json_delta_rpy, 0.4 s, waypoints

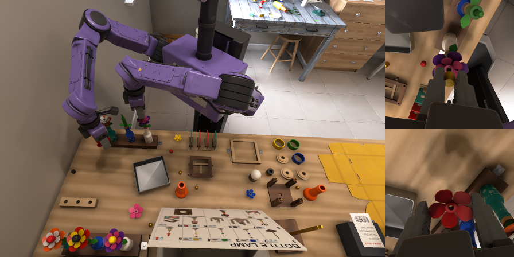R 531 -113 173, 0 0 -100, -9 -100 0, 54. L 362 -60 237, 0 0 -100, -62 -78 0, 16. Base. Camera 624 390 833, -47 -34 -81, -64 77 5

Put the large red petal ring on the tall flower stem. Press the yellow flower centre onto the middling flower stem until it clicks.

{"right": {"position": {"x": 0.1, "y": -0.1, "z": -0.1}, "grip": 0.56}, "left": {"position": {"x": -0.4, "y": 0.4, "z": -14.3}, "grip": 0.00}, "base": {"forward": 0.3, "left": 0.0, "turn_left": 0.0}}
